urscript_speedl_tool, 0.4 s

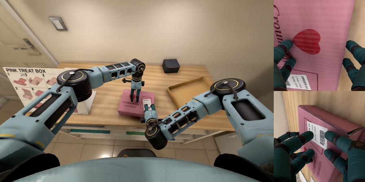R 70 535 244, -2 61 79, 2 79 -61, 17, tips 19 -17 131, 19 17 131, -19 17 131, -19 -17 131. L -6 561 366, -4 98 -21, 17 21 96, 88, tips 18 51 131, 19 -53 130, -19 -52 131, -19 52 131. Base. Head 0 54. Camera 617, 0 81 58, 100 0 0

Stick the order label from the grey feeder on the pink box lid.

speedl(in_tool([0.001, 0.003, 0.003, 0.00, 0.00, 0.00]), a=5) # right
rq_move(213) # right
set_thumb([0.000, 0.000, 0.000]) # right
set_index([0.000, 0.003, 0.002]) # right
set_middle([0.000, 0.005, 0.002]) # right
set_ring([0.000, 0.000, 0.000]) # right
speedl(in_tool([0.000, -0.001, 0.001, 0.01, 0.00, 0.00]), a=5) # left
rq_move(61) # left
set_thumb([0.000, 0.000, 0.000]) # left
set_index([0.000, 0.004, 0.002]) # left
set_middle([0.000, 0.000, 0.000]) # left
set_ring([0.000, 0.000, 0.000]) # left
set_base([0.000, 0.000, 0.000])
set_head([0.00, 0.00])
